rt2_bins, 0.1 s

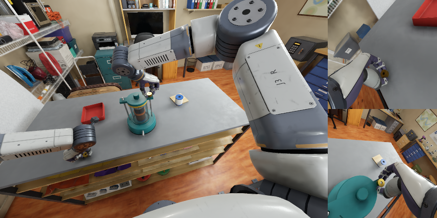R 582 -66 227, 0 0 -100, 58 -82 0, 24, tips 15 27 124, 24 66 125, 6 67 125, -10 40 66, -22 39 60. L 448 301 18, 0 0 -100, -26 -97 0, 20, tips 14 -28 124, 24 -64 125, 6 -62 126, -10 -43 56, -22 -42 51. Base. Camera 128 -21 567, 68 -18 -71, -26 -97 0

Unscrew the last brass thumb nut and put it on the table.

0 128 128 128 128 127 130 208 128 127 128 128 126 128 128 127 128 128 128 128 128 128 128 128 128 132 128 128 128 180 128 132 128 128 124 128 128 124 128 128 128 128 128 128 128 128 128 128
